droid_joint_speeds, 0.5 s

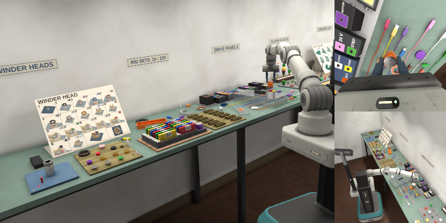R joints 115 59 37 0 84 20, -254 -664 96, 0 0 -100, -70 71 0, 37. Torso joints 383. Base. Camera 1124 906 509, -32 -90 -28, -93 35 -8

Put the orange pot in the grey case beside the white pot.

[-0.27, -0.53, 0.90, 0.00, -0.37, 0.26, 0.71, 0.000, 0.000, 0.000, 0.000]
